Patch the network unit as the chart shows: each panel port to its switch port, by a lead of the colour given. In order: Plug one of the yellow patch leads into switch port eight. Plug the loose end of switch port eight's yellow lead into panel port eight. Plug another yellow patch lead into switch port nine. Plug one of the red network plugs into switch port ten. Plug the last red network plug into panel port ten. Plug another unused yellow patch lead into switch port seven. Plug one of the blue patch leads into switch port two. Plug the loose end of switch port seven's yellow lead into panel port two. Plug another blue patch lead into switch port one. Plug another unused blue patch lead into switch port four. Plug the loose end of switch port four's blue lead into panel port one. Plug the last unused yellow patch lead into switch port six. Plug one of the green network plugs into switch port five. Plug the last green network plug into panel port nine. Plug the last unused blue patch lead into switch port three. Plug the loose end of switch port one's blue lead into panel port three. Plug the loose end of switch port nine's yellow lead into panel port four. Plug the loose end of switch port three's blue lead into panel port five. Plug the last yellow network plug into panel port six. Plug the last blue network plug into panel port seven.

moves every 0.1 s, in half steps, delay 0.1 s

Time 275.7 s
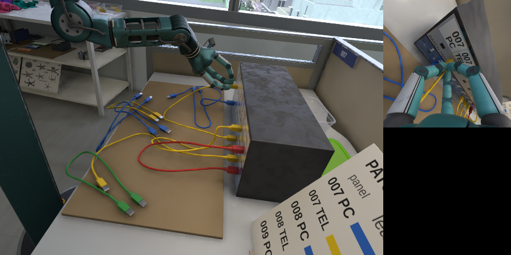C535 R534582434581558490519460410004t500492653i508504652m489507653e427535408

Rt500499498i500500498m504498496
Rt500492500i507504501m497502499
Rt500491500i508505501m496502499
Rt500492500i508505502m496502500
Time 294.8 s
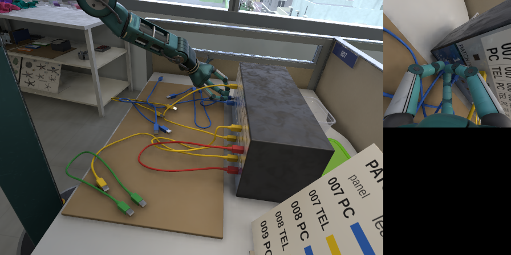C535 R536597444582555489516458410005t500485652i502501648m487507652e440521414

hold
hold
hold
hold
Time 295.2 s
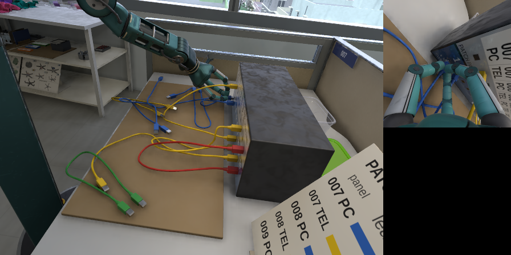C535 R536597444582555489516458410005t500485652i502501648m487507652e440521414

hold
hold
Rt500512494i492495494m516491490
R508500499t500513494i491495494m517490490
hold
R511500499
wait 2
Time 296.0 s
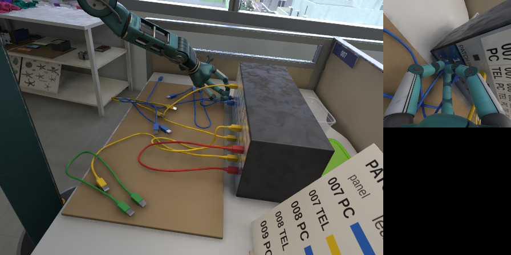C535 R536597444583555489516458410004t500485652i501501647m487507652e441521414

hold
hold
hold
hold
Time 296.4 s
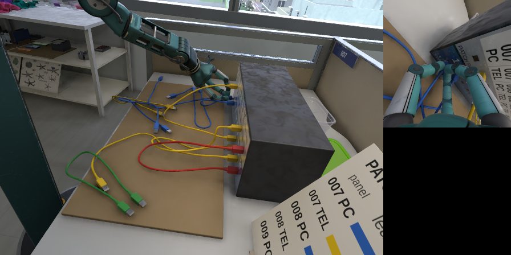C535 R536597444582555489516459410004t500485652i501501647m487507652e441521414

hold
hold
R503502500
R499502502t500508496i498499498m511493494
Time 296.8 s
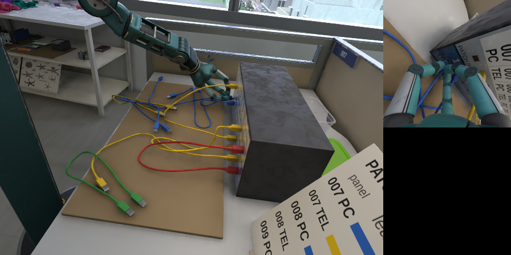C535 R536597444582555489516459410004t500485652i501501647m487507652e441521414

R493504502500498500500t500500499i509505503m502499498
R489508501t500498501i513508505m498501501
R483510502500498500500t500496501i514508505m496502501
R479510501499498502500
